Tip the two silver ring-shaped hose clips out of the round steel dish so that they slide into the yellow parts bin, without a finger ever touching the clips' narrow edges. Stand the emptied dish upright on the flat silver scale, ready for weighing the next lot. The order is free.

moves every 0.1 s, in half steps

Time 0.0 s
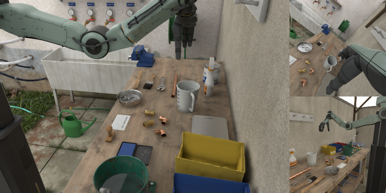C531 R529583471500600500521500598115t519487648i527625649m505626650r484626645e453566450

hold
Rt500498500i500503499m500501500
Rt500490496i500512494m500507496r500503498
Rt499481490i500522487m500515491r500512493
Rt502475483i500525480m500525482r500523485
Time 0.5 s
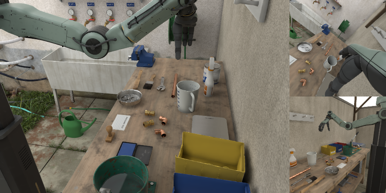C531 R529583471500600500521500598115t519473641i527640642m505636644r484633641e453566450

Rt501479484i500519483m500523481r500524482
Rt501487488r500514487
Rt497495494i500505495r500507493
Rt499498497r500505495
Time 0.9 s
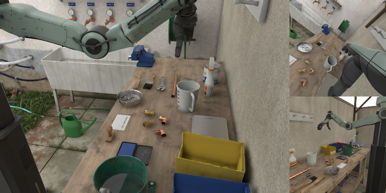C531 R529583471500600500521500598115t519457627i527655627m505655627r484653625e453566450

Rt500500499i500499500m500500501r500502499
R497502508500502500500t501501500i500497501m500499500
R493508522501506502500t500503502i500496502r500499501
R489516543501514504500t500501500i500499500m500499500
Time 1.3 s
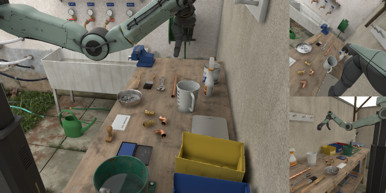C531 R529584475499600501525500597115t519458627i527652628m505654627r484654625e453568451

R481522563500520506500t500502502i500499501m500499501
R474528578501524508500t501500500i500501500
R469534587503526507500t501500500i500501500m500500501
R463536589505528509500
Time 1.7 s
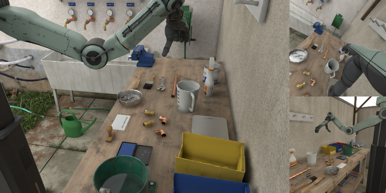C531 R522591492493600503543500590115t520458627i527653628m505654628r484654625e448581461

R458536587505528509500
R455538584505528507500
R452538581505528509500
R446538578507526508500
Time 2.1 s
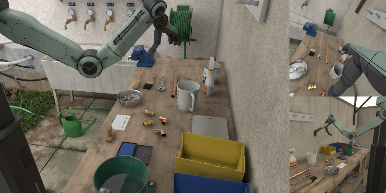C531 R512599511489599509562500579115t520458627i527653628m505654629r484654625e438595471

R443540575507526506500
R437540571507526506500
R433540566507524506500
R429540561507522506500
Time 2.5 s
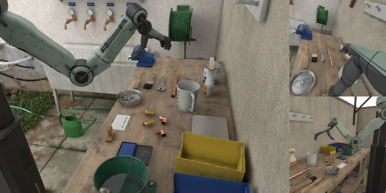C531 R498608527487598516576500565115t520458627i527653628m505654629r484654625e425609479

R426540558507522506500
R423540555506522504500
R419540550506522504500
R420536543506518504500
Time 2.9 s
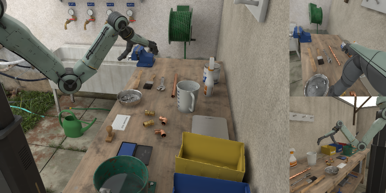C531 R480617539487597523586500550115t520458627i527653628m505654629r484654625e407621483

R424534537506516504500
R439528525503512503500
R459518516503508501500
R479508508
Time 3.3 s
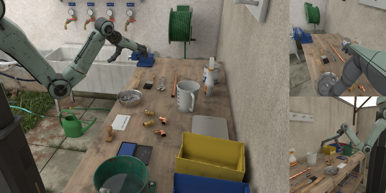C531 R468622545488596527590499543115t520458627i527653628m505654629r484654625e394627483

R493504503501500502500
hold
hold
hold
R500502500
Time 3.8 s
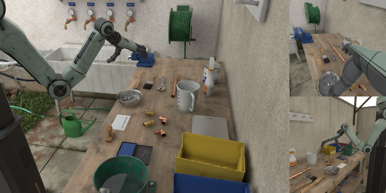C531 R468623545488596527590500543115t520458627i527653628m505654629r484654625e393627483

R500512500e501512502
R500524500e503526501
R500536500e503536501
R500544500e498542501
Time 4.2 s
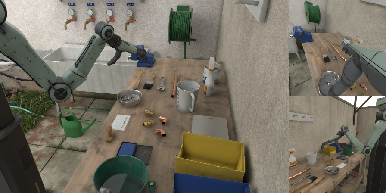C531 R468628545488596527590500543115t520458627i527653628m505654629r484654625e393632483

R500552500e495546498
R500550500e495544498
R500544500e497540499
R500540500e500538500
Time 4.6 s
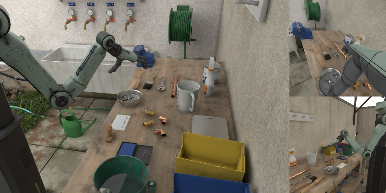C531 R468639545488596527590500543115t520458627i527653628m505654629r484654625e393642482

R500536500e503538501
R500538500e503540501
R500540500e501540502
R498540501e500540500
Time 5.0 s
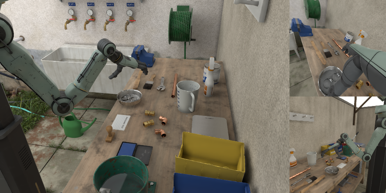C531 R468648545488596527590500543115t520458627i527653628m505654629r484654625e393651482

R498538501e501540502
R499540498e501540502
R500542500e500540500
R500540500e500540500
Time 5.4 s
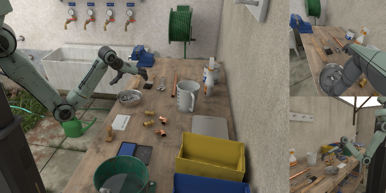C531 R468657545488596527590500543115t520458627i527653628m505654629r484654625e393660482

R500540500e501540502
R500536500e503540503
R500526500e508536505
R500514500e508520503
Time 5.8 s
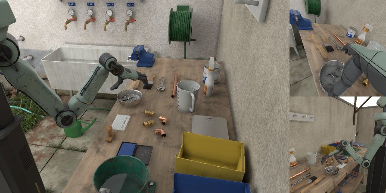C531 R468665545488596527590500543115t520458627i527653628m505654629r484654625e393669483

hold
hold
hold
hold
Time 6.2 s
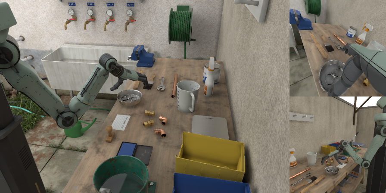C531 R468665545488596527590500543115t520458627i527653628m505654629r484654625e394670483

R504510499
R507520495
R509536495
R509548495
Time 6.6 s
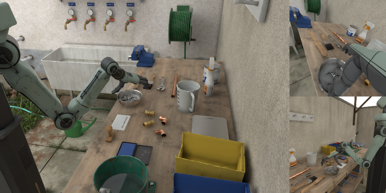C531 R469671544487596527590500543115t520458627i527653628m505654629r484654625e392671481

R506552498
R502550499t500502502i500499502m500498502r500498502
R498538501t500501500i500501500m500499500r500496504
R498526501t500504503i500498502m500498501
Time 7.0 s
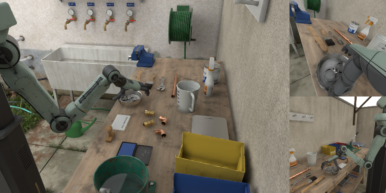C531 R470681544487596527590500543115t520460628i527653629m505653629r484652627e387673479

R500514500t500501500i500497502m500499501r500499501
Rt500501501m500501500r500499500
Rt500506505i500495503m500499501
Rt500510507i500494503m500497501r500496504
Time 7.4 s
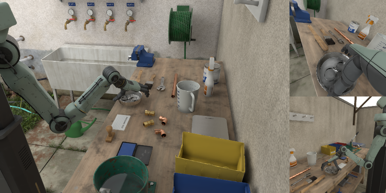C531 R470681544487596527590500543115t520461630i527648632m505652630r484650628e386673478

Rt499513508i500493504m500495502r500496504
Rt499508505i500497501m500498501
Rt499504503i500501500r500498502
Rt499501501i500503499m500501500
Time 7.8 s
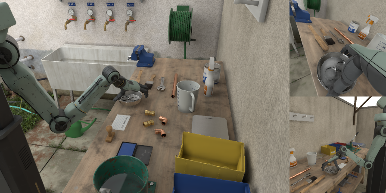C531 R469681544487596526590500543115t520464632i527645634m505649632r484646632e387673478

hold
Rt499502501
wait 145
R496498501
R493492503t499500500i500501500m500500501r500497502
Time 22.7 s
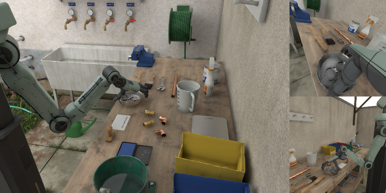C531 R469681544487596526590500543115t520464631i527647633m505649632r484646633e386673478

Ri500497503m500497504r500494504
Ri500493506m500493507r500491507
Ri500490508m500490508r500490507
Ri500489509m500489509r500489507
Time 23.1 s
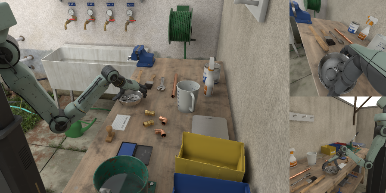C531 R469680544488596527590500543115t519463631i527641639m505643638r484637639e386673478

Ri500489508m500489508r500489506
Ri500495504m500489508r500489504
Ri500500498m500489506r500495502
Rm500488504
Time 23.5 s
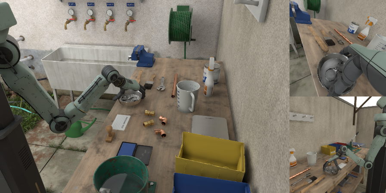C531 R469680544488596527590499543115t519463631i527636644m505630648r484625645e386673478

Rt500502502i500491504m500500499
Rt501506504i500488506m500500498r500498500
R498500501t501512507i500484507m500498499r500497501
Rt500510506i500488504m500498500
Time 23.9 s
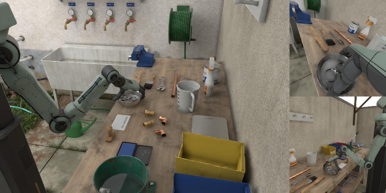C531 R469680544488596527590500543115t520465634i528632646m505628647r484623646e386673478

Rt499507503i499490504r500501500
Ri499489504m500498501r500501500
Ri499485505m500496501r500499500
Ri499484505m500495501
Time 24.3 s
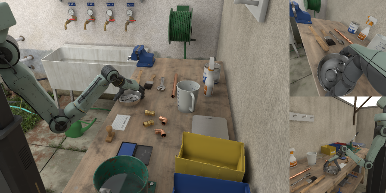C531 R468680544488596527590500543115t520471637i528634645m505629648r484624646e386673478

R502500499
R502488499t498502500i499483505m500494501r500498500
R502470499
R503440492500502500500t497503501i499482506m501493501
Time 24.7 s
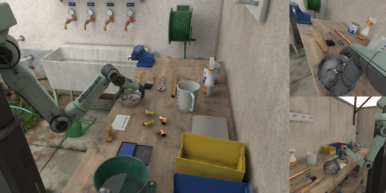C531 R469677544488596527590500543115t519472638i527630646m505627648r484622646e387673479

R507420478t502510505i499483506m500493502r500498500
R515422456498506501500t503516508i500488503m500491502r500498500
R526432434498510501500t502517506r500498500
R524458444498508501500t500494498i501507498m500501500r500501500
